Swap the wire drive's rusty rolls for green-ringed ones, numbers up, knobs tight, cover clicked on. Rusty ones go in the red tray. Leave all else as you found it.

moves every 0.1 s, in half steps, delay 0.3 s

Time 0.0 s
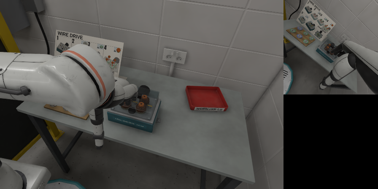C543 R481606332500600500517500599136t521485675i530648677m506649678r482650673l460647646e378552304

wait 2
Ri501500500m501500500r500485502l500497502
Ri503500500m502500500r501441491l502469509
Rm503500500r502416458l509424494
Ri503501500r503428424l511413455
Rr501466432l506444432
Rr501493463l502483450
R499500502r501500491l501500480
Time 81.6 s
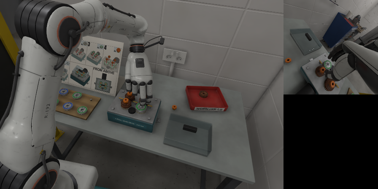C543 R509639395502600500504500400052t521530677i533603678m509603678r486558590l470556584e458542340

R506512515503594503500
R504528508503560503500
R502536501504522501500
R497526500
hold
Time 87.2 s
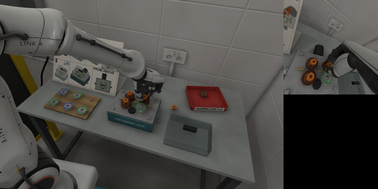C543 R510646401500600500562500579016t523546676i534582679m509584677r485561580l469559572e441527302

R500490497500526500500t500498499i499501499m500502499
R501490498498530499500t500497499i499502499m500502499
R500492500498538499500t500496500i499507499m500505499r500498503l500499502
R500494500498544499500t499498500i499508499m500504500r500499505l501497508
R500496500498554499500t499500501i500505500r501496507l500499506
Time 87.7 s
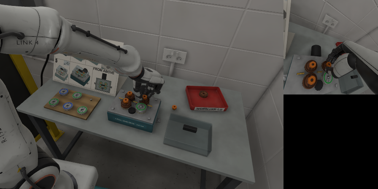C543 R511644401500600500575500567022t522543676i534586679m509587678r485561580l469559572e440527302

R500500500498572499500r500498508l501499503
R500500500498586499500i500499501r500500505l502498504
R499500502498592499500i500499500r500500506l502498504
R497502500497596500500i500499500r500500503l501499505
R497504500496602502500r500500503
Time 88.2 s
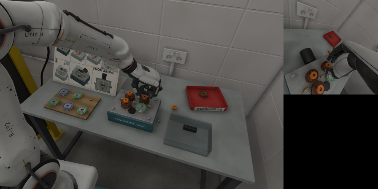C543 R511643401500600501598500518029t521541677i534593678m509591677r486557588l469557578e441527307

R498504499496604502500r500500502
R496504499496608502500l500500501
R496504499497608503500
R497506500499606504500
R498504499500608503500
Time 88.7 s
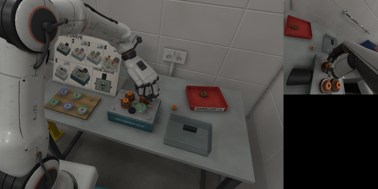C543 R511643401502600501570500429029t521542677i534592678m509591677r486557594l470555584e448535330

R497504497500608503500
R497504497502608504500
R498504499502608504500
R498502499502608504500
R498506499505602504500
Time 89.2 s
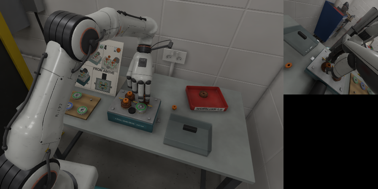C543 R511643401503600500475500403029t521542677i534592678m509591677r486557594l470555584e463550347

R498512499506596502500
R497510500505566504500
R497502500505528504500
hold
hold
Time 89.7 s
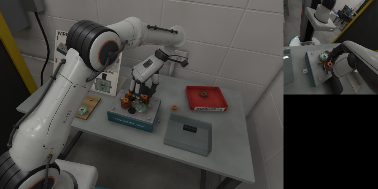C543 R511646400502600498407501464029t521542677i534592678m509591677r486557594l470555584e475553344

hold
hold
R497498497
hold
R496498499
hold
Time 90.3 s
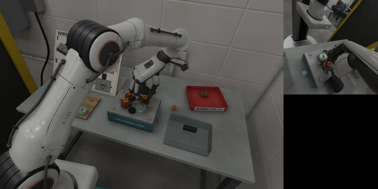C543 R511646401500600499405500469029t521542677i534592678m509591677r486557594l470555584e476553342

hold
hold
Rt500504500i500496500m500497501
Rt500505500i500494500m500496501
Rt500505500m500496500
Rt500500499i500494500m500494500
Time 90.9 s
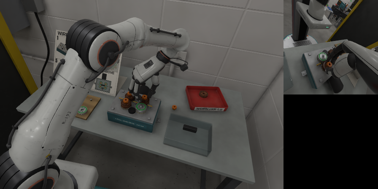C543 R510646401500600500405500469029t521542677i534592678m509591677r486557594l470555584e476552342

Rt500499500i500494500m500494500
Ri500497500
Rt500506499i499498499m499499499r500500499
Rt501512497i499497498m499498498r500500496l500501497
Rt501517496i499494498m499496497l501501496
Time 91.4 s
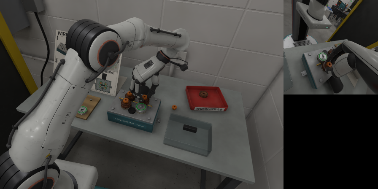C543 R510646401500600500405500469020t521542677i534584679m509584679r486557594l470555584e476552342

Rt501515496i499493498r500500496
R498498499501488498500m500494498r500500496l501501496
R497498497501450498500i498492497r500500496
R498498499500414500500r500501496l501501497
R498498499497396500500r500501496l500501497
R498498499498390499500
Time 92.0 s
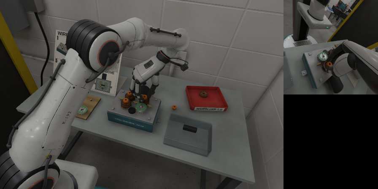C543 R511646401500600500406500466017t522546677i534584678m508584678r486557589l470556580e476552342

R498498499497388497500r499501496l500501497
R498498499497388497500
R498498499497388497500r500501497l500501497
R498496499497388497500
R498496499498390499500i499493498r500502498
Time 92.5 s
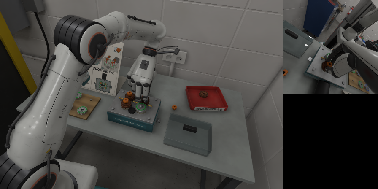C543 R511646401500600502474501404017t522545677i533584678m509584678r486558583l470558575e466551348

R498496499500388497500
R498496499501390498500
R500496497501394498500
R500498497501396498500
R498498499501400498500
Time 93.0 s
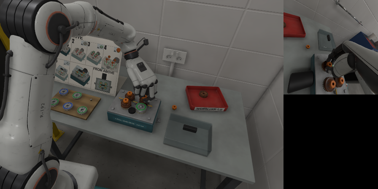C543 R511646401499600500572500430017t522545677i534584678m509584678r486560580l469559572e450537334

R497498497503410500500
R498498496503422500500
R498498496503430500500
R497498497503442500500
R497498497504452501500
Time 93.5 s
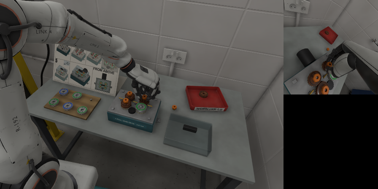C543 R511646401500600499598500518017t522546677i534584678m509584678r486560580l469559572e442528311

R498498496504460501500
R500498497502468501500
R498498499500472500500
R498498499502474501500
R500498497502476501500
